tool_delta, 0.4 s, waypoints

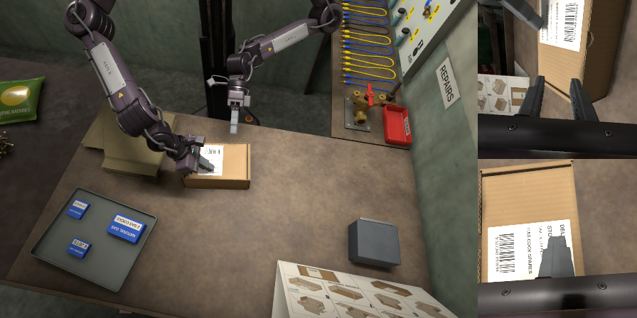R -70 756 387, 58 82 -1, -3 0 -100, 0. L 5 722 507, -7 58 -81, 6 82 57, 31. Base. Camera 857, 3 87 48, 100 -3 0

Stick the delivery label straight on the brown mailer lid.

R499466501 L417474481484508506509 B500500500
